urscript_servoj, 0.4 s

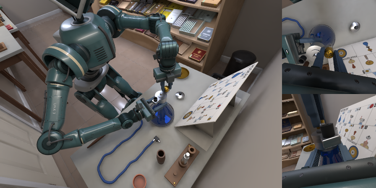R joints 27 62 -59 114 -139 -14 13, 467 -126 160, 62 78 0, 78 -62 0, 48. L joints 93 -5 -84 64 -90 97 -165, 481 -91 227, 0 0 -100, 81 59 0, 25. Torso joints 327. Base. Camera 575 -519 722, -31 55 -77, 93 36 -11
servoj([0.4750, 1.0762, -1.0355, 1.9816, -2.4194, -0.2428, 0.2229]) # right
rq_move(145) # right
servoj([1.6227, -0.0904, -1.4593, 1.1146, -1.5712, 1.6879, -2.8791]) # left
rq_move(197) # left
set_torso([0.327])
set_base([0.000, 0.000, 0.0000])

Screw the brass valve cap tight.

servoj([0.4747, 1.0765, -1.0346, 1.9825, -2.4188, -0.2407, 0.2224]) # right
rq_move(168) # right
servoj([1.6205, -0.0891, -1.4612, 1.1175, -1.5722, 1.6862, -2.8733]) # left
rq_move(160) # left
set_base([0.000, 0.000, 0.0002])
